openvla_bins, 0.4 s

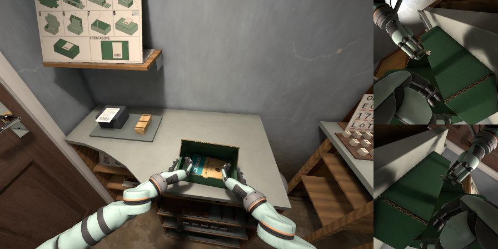R 166 160 546, 24 -45 86, -95 -28 12, 23, tips 13 20 104, 17 56 105, 4 56 105. L -18 138 576, 14 -46 87, -98 6 19, 23, tips 13 -20 104, 18 -56 105, 3 -56 104. Base. Head 8 34. Camera 1368, -2 -75 -66

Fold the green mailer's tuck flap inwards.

127 131 124 122 127 132 82 128 129 129 128 129 128 128 129 128 126 130 124 125 124 132 82 128 127 128 128 127 128 128 127 128 128 128 128 128 128
